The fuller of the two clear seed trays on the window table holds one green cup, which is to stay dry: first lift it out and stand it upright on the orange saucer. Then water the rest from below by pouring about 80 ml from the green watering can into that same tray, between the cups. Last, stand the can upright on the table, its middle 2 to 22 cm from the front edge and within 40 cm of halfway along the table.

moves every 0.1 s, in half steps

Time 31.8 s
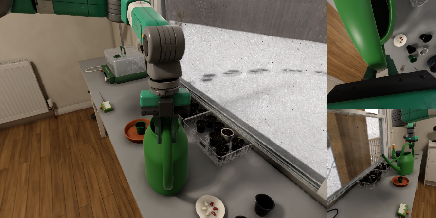C533 R501587346501599484600500504026e467517435

hold
hold
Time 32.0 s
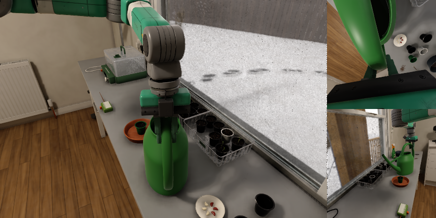C533 R501587346501599484600500504026e467517435

hold
hold
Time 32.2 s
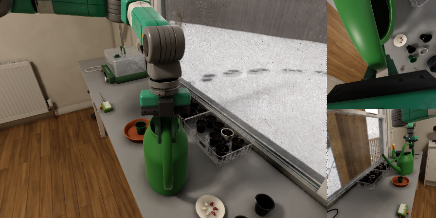C533 R501587346501599484600500504026e467517435

R500500500498500499540
R500500500500500500500
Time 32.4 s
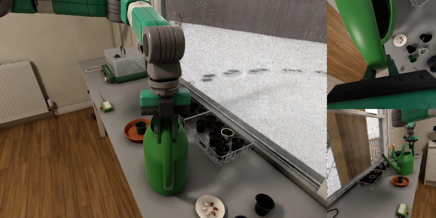C533 R501587346501599484600500504039e467517435

hold
hold
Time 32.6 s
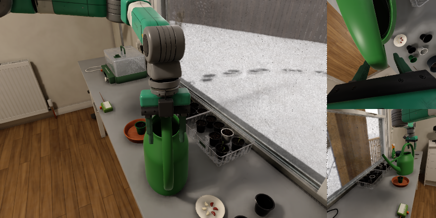C533 R501587346501599484600500504066e467517435

hold
R500490503
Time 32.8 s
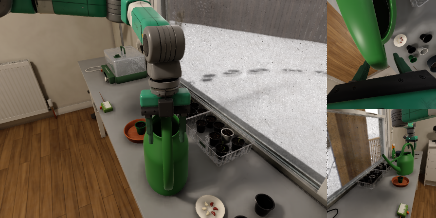C533 R501587346501599484600500504066e467517435

R500474503
R501452508
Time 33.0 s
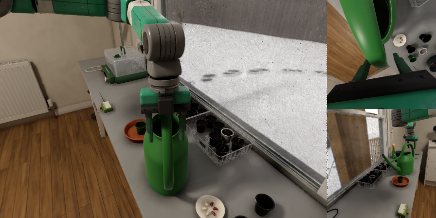C533 R501585347501599484600500504066e467516435

R500432510
R499418514e498456519
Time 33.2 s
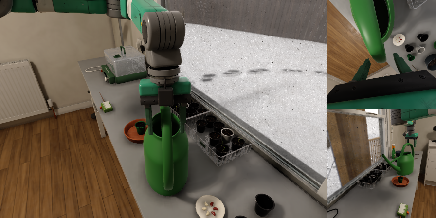C533 R501578348501599484600500504066e466514437

R499412514e499448514
R500414516
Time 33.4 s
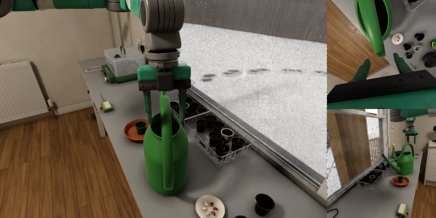C533 R500570349501599483600499504066e466508439

R500424513
R500440510
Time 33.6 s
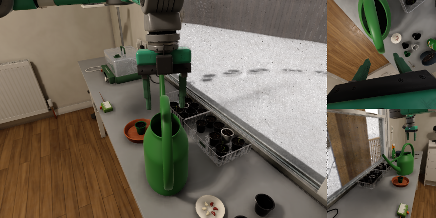C533 R501562350501599484600499504066e466505440

R499456507
R499476504
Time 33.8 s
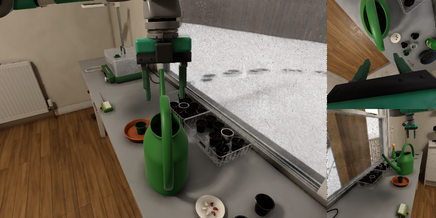C533 R500557351501599484600500504066e466503440

hold
R500498500
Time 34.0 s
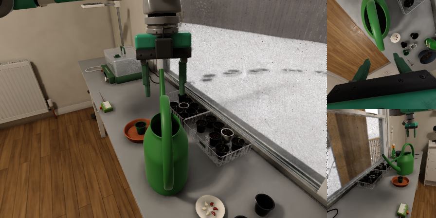C533 R500556351501599484600500504066e466502441

hold
hold
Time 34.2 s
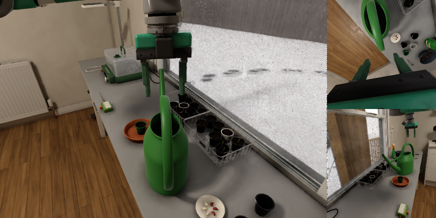C533 R500556351501599484600500504066e466502440

hold
hold
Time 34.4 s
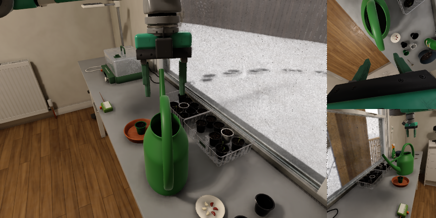C533 R500556351501599484600500504066e466502440

hold
hold
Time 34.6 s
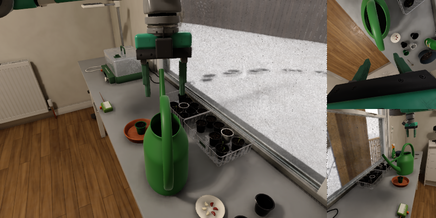C533 R500556351501599484600500504066e466502440

hold
hold
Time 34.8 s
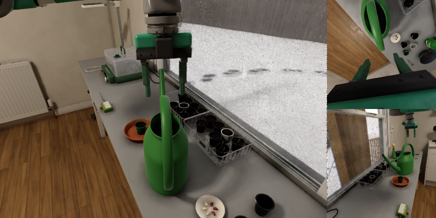C533 R500556351501599484600500504066e466502440

hold
hold
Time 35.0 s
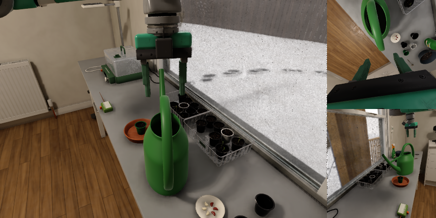C533 R500556351501599484600500504066e466502440

hold
hold
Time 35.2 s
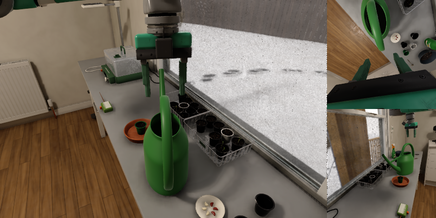C533 R500556351501599484600500504066e466502440

hold
hold
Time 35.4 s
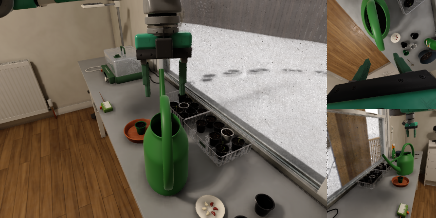C533 R500556351501599484600500504066e466502440

done
